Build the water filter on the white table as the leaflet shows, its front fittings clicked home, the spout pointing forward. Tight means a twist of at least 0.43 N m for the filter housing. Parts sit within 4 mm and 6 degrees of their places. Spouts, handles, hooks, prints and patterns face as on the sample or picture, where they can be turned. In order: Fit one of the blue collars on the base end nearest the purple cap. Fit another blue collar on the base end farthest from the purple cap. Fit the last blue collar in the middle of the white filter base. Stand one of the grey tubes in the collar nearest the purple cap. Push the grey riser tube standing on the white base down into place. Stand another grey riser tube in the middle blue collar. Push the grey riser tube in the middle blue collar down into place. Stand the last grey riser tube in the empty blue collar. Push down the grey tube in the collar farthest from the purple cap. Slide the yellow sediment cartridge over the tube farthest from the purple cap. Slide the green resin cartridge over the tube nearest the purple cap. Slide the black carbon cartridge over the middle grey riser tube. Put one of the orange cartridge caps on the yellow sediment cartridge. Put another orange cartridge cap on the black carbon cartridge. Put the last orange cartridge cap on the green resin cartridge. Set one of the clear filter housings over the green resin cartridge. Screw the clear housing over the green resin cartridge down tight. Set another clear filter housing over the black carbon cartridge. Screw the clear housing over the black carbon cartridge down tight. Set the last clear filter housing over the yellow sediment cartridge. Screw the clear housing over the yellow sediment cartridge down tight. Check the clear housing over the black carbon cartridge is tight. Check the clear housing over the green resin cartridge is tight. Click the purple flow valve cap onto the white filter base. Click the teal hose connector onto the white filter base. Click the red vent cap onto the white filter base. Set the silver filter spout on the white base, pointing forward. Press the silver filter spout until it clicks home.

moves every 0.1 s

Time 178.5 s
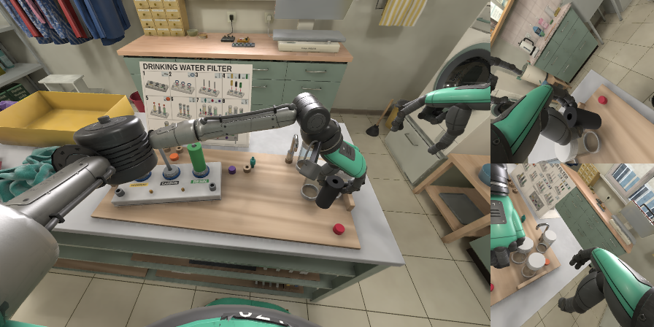C547 R595570331500600500461500592068t515505624i524589625m506589625r490540566l478539560e627536230 L550594320504598517403500526035t515478624i524429625m506429625r490459556l478459551e443554308 E507545

L448483505499483500500t502474493i498512497m500514495
L448484506499483501500
L448484508500483501500
L448485509500483501500
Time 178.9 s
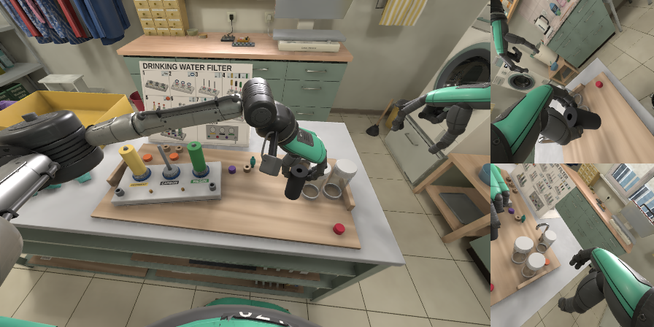C547 R595569331500600500461500592068t515505624i524589625m506589625r490540566l478539560e627536230 L527587322500599517400500500034t515479624i523430625m506429625r490457556l478458550e421551304 E507545

L448485510499482500500
L448486511499482500500e456488479
L449486512500483501500
L449485513500483501500
